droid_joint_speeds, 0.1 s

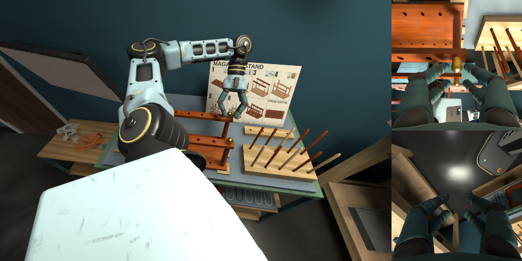R joints 78 74 -57 105 92 -111 -89, 431 -371 1086, 0 0 -100, -50 87 0, 27, tips 19 -21 131, 19 22 131, -19 21 131, -19 -21 131. L joints 117 88 -117 96 -54 103 -19, 347 382 1023, -30 -53 -79, 87 -50 0, 24, tips 18 20 131, 19 -20 131, -19 -20 131, -19 20 131. Torso joints 710. Base. Head 68 51. Camera 81 71 1405, 23 58 -78, 93 -38 0

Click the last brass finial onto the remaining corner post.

[0.00, 0.00, 0.00, 0.00, 0.00, 0.00, 0.00, 0.76, 0.000, 0.000, 0.000, 0.000, 0.000, 0.000, 0.000, 0.000, 0.000, 0.000, 0.000, 0.000, 0.05, 0.02, 0.08, 0.02, 0.03, 0.11, 0.08, 0.86, 0.000, 0.000, 0.000, 0.000, 0.000, 0.000, 0.000, 0.000, 0.000, 0.000, 0.000, 0.000, 0.000, 0.000, 0.000, 0.00, 0.00, 0.00]
